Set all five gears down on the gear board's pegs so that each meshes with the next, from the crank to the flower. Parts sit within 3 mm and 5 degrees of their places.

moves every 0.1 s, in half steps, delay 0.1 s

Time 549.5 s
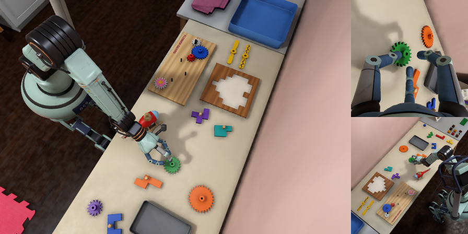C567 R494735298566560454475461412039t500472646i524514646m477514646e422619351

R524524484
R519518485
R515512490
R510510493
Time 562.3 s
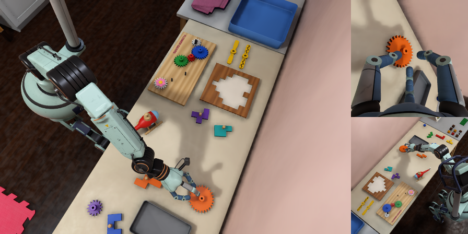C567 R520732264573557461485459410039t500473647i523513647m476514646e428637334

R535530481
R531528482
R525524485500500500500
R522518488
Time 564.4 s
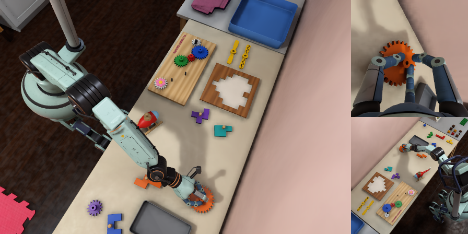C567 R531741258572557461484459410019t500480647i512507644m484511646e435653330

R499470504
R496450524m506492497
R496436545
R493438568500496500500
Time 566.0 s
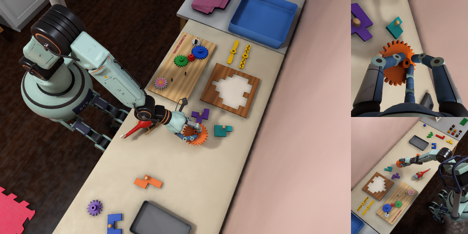C567 R525719327581557486513459410018t500480647i511506643m484511647e424617358

R489502602501478499500
R487502601501480499500
R489504602501480501500
R490506604501480501500
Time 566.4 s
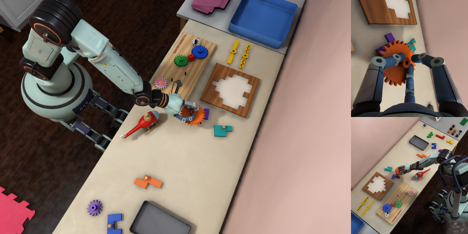C567 R522720350582557498526459413018t500480647i511506643m484511647e422614364

R490506601500482500500
R489508602500482500500
R487510601500482500500
R489512599500484500500
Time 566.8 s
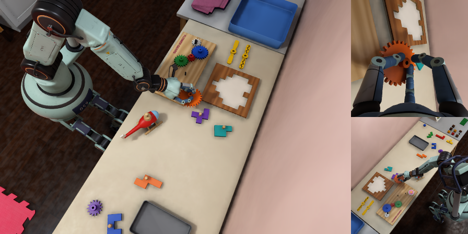C567 R520721373582557509538459417018t500480647i511506643m484511647e423612371

R490514601501486501500
R490514601501488501500
R487514598501490499500
R490514587501492499500
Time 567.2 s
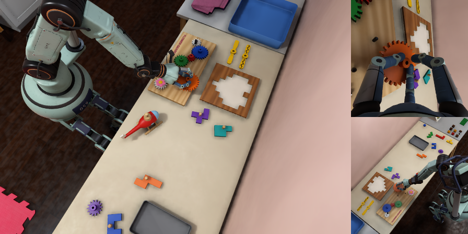C567 R518724395580557517546459421018t500480647i511506643m484511647e425613378

R492512572
R494508553
R495506534500498500500m506490496
R498502517
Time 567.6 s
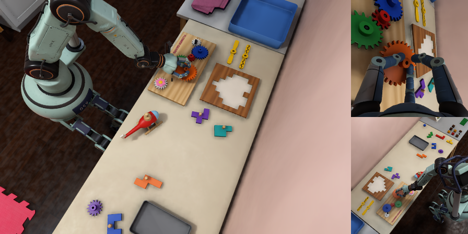C567 R517727410580557519548459423018t500480647i511506643m484511647e427614384

hold
R500500500
hold
hold
R501504499501498501500
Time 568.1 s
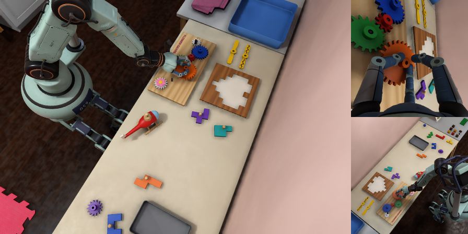C567 R516727411580557520549459423019t500480647i511506643m484510647e428615385

R503508500500494503500
R501510501
R500510500
R499510499500498500500
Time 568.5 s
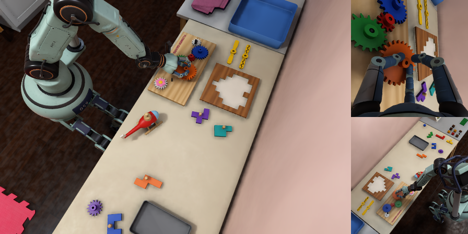C567 R517729411579558522551460424019t500480647i511506643m484510647e429616385

R500510500
R500510500
R500512500
R500512500
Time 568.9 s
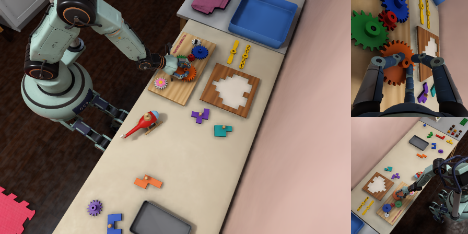C567 R517731411578558523552460425019t500480647i511506643m484510647e430617385

R500510500
R500510500
R499510501
R500510500
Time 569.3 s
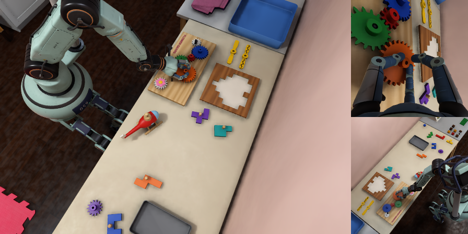C567 R517734411578558523552460425019t500480647i511506643m483510647e432619385

R499512499
R499512499
R500510500
hold
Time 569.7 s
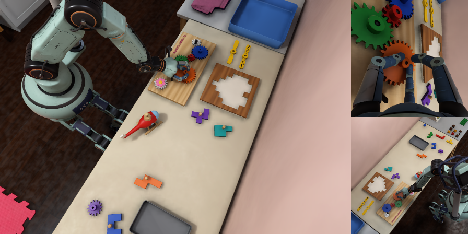C567 R517736411578558523552460425019t500480647i511506643m483510647e434620385

hold
Rt500505498m505494497
Rt500502499m502498499
Rt500499500i501501500m499500500
Rt500497500i503502500m497501500
Rt500495500i505503501m495502500
Rt500492500i509505502m492504500
Rt500495500i509505503m494503500
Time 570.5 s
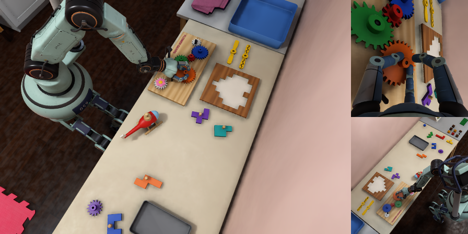C567 R517737411578558523552460425025t500477647i513508644m481511647e434621385

Ri507504502
Ri505503502m499500500
Ri503501501
hold
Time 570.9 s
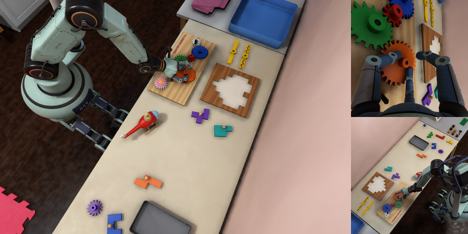C567 R517737411578558523552460425039t500472647i523513647m476514647e434621385

hold
R500496500i501501500
R500484500
R497468497
R493444487
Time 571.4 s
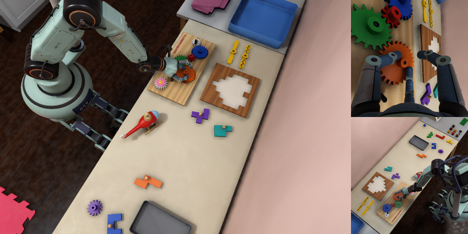C567 R517734411578558523552460425040t500472647i524514647m476514647e433620385

R486424474
R479426447500504500500
R472440422499510501500
R473458409499514501500
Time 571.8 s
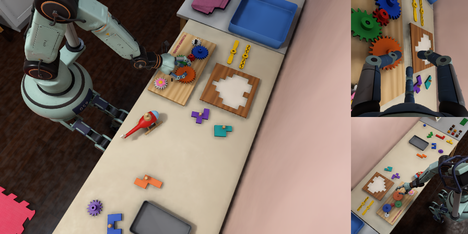C567 R513719402579558521550459424040t500472647i524514647m476514647e421610381

R477472402500516500500
R479482397500518500500
R479488397499520501500
R476490395499524501500
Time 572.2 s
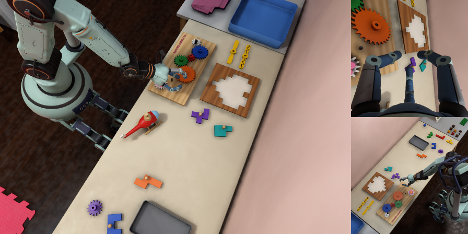C567 R507713380581558511540460418040t500472647i524514647m476514647e411604375

R474492396500524500500
R472494399500524500500
R470496398499526501500
R466496399499528501500
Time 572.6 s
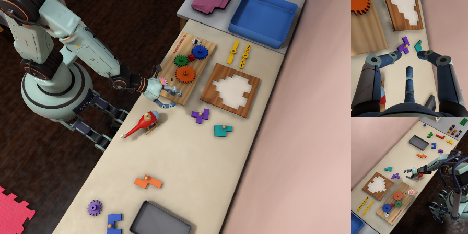C567 R501712357581558497526460412040t500472647i524514647m476514647e405602371

R459496401499530501500
R455498405499530501500
R451498407500528500500
R446500408500528500500
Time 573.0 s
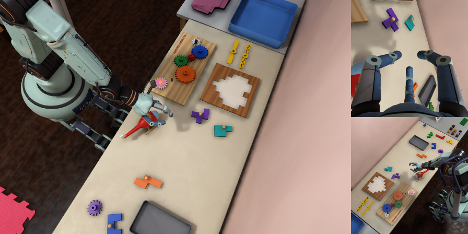C567 R491711335578559480507460409040t500472647i524514647m476514647e401601369

R441502411499530501500
R437502416499530501500
R434502416499530501500
R431504419500530503500
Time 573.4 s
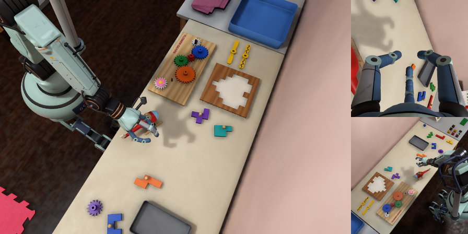C567 R475711313571559462485460410040t500472647i524514647m476514647e397600367

R427506423500530503500
R424506426499528501500
R422508429499526501500
R419510432500526500500
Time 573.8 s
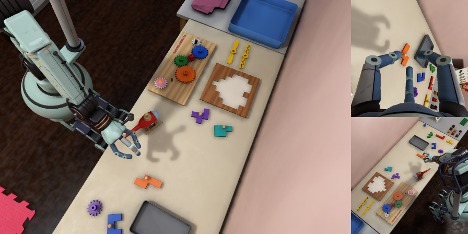C567 R460713298562560450469460414040t500472647i524514647m476514647e396600365

R419512434500526500500
R416512435499526501500
R415514436499524501500
R415518439500520500500
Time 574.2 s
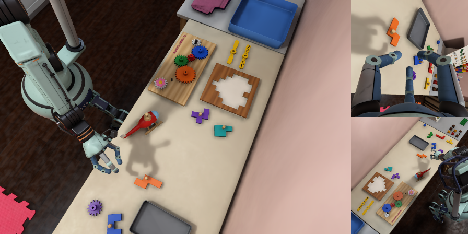C567 R442715283552560439454460421040t500472647i524514647m476514647e395601360

R415520439501518501500
R416524440500518503500
R419530443499516501500
R432536450499510501500
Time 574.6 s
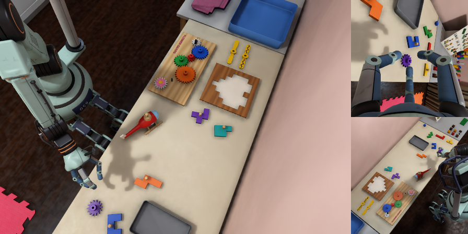C567 R420721269542561433443460428040t500472647i524514647m476514647e393605348

R448538459
R468534473500502500500
R484528485
R496516493
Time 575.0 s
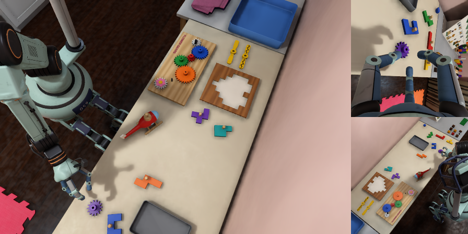C567 R412728262541561432442460429040t500472647i524514647m476514647e391609339

hold
hold
hold
R507508493
R512518481
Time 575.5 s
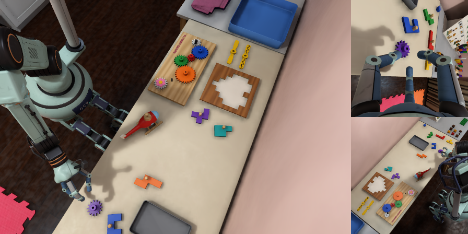C567 R412729262541561432442460429040t500472647i524514647m476514647e391611337

R518526473
R522530465500502500500
R522530465
R520528470
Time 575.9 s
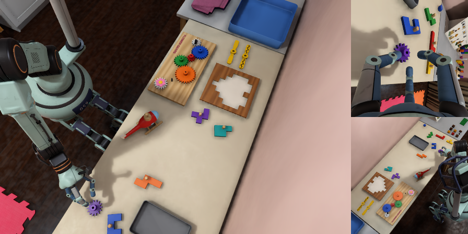C567 R415734256541561432441460430040t500472647i524514647m476514647e394616331

R516522474
R511518480
R508514486
R507510490
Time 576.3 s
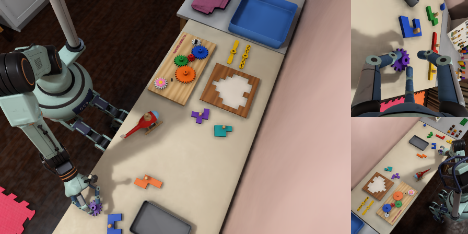C567 R419740250540561432441460430040t500472647i524514647m476514647e396621325

hold
hold
hold
Rt500511500i491494500m509495500
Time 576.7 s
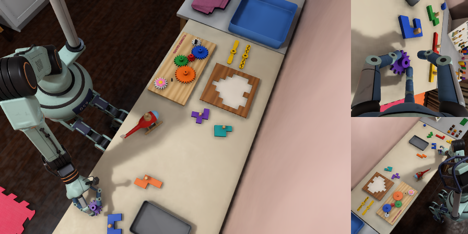C567 R420741249540561432441460430040t500472647i524514647m476514647e397622324

R501500499t500504498i495497498m505497498
Rt500504500i496498500m504498500
Rt500503500i498499500m503499500
Rt500505499i495498499m505497499
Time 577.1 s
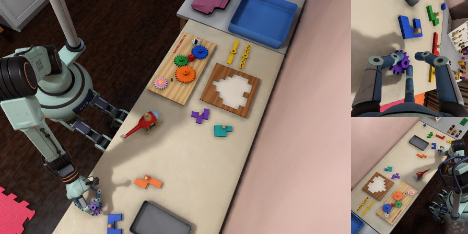C567 R420741249540561431441460430029t500477646i519511646m481511646e397622324

Rt500507497i492495496m508495496
Rm507495496
Rt500506498i495497498m507495497
Rm505494498
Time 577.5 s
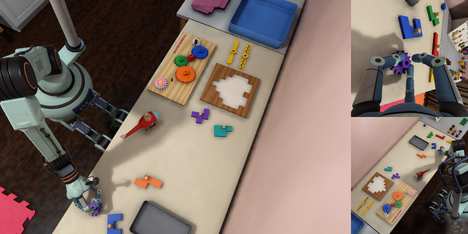C567 R420741249540561431441460430019t500480646i512507643m484511646e397622324

hold
hold
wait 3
R500492500m504492497
R500476500
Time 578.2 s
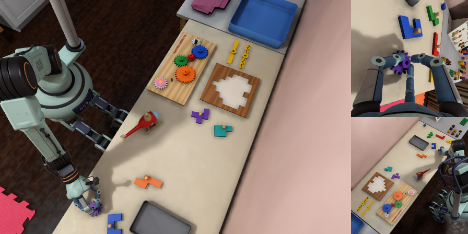C567 R420741249540561431441460430018t500481646i510506643m484512646e397622324

R505456510
R515434522
R529422536500496500500
R545426551500492500500
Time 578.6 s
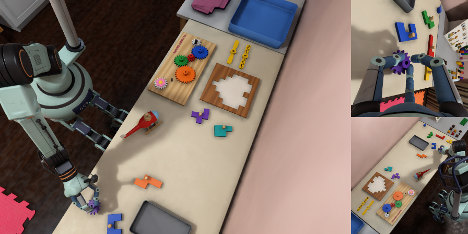C567 R422729252541561432441460430018t500480646i510506643m483511646e396612336

R558442561500490500500
R570456566500486500500
R575470566500482500500
R578478566500482500500
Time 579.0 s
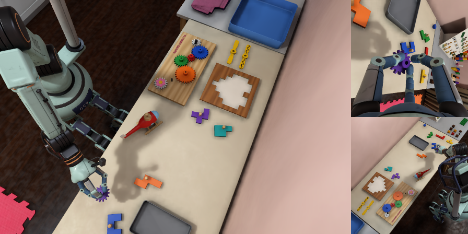C567 R434718264545560434446460426018t500480646i510506643m483511646e396606348

R580486567501480501500
R583490570501478499500
R578492571501478499500
R576494574500476500500
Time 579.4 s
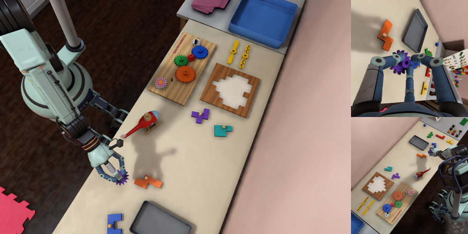C567 R452714279554561442458460419018t500480646i510506643m483510646e398603357

R572496579500474500500
R567498580501474499500
R562498583501474499500
R559500589500474500500
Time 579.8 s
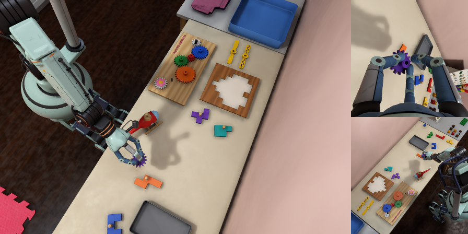C567 R469713296564561453473460412018t500480646i510506643m483510646e399602362

R554502592500474500500
R549502593501474499500
R545502595501472499500
R540504598500472500500
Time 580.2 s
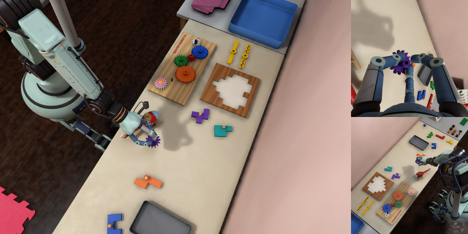C567 R481714316571561465490460409018t500480646i510506643m483510646e401601366

R534506601500474500500
R527508602503476500500
R523510604503476500500
R520512604500476500500
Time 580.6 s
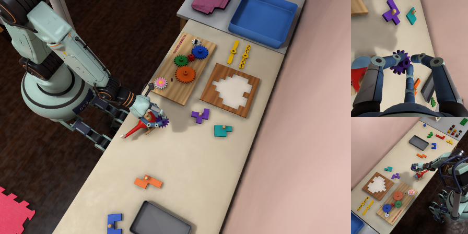C567 R489715339577561480508460409018t500480646i510506643m483510646e402601369

R514514604500476500500
R512514604501478499500
R509516604501480499500
R509520604501480501500
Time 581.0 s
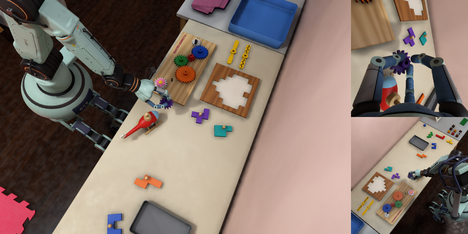C567 R493718362579561493523460411018t500480646i510506643m483510646e405602373

R509522604501482501500
R509524602501484499500
R510524595501488499500
R512524583
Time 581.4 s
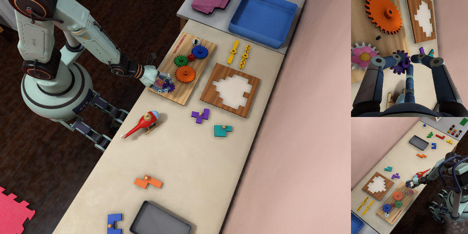C567 R495722386579561503534460415018t500480646i510506643m483510646e412604378

R512522563500496500500
R511518544500498500500
R508510524
hold
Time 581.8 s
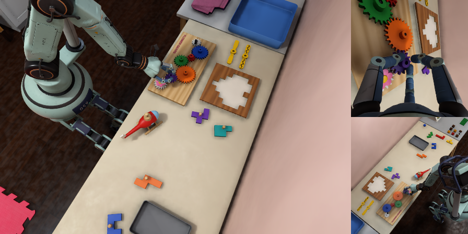C567 R498727400579561506537460416018t500480646i510506643m483510646e419608384

R501500501
hold
hold
R501500499501496501500
R503502500503492503500
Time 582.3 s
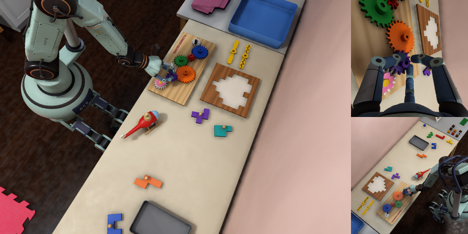C567 R499728402579561506537460416018t500480646i510506643m483510646e420609384

R503506500503490503500m504492497
R501508499501492501500
R500510497500494503500
R500510500
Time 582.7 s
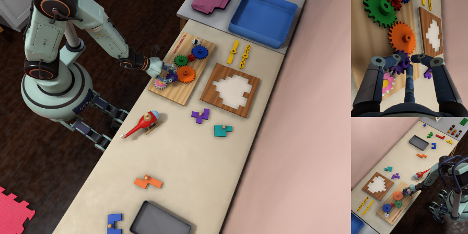C567 R499729401578562512543462418018t500480646i510506643m483510646e420609383

R500510500
R500512500
R500512500
R500510500
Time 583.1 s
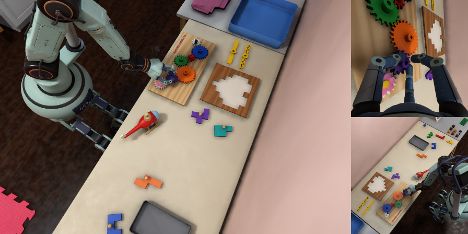C567 R499731401577563513544463418019t500480646i510506643m482509646e422611383

R500510500
R500512500
R500512500
R500510500
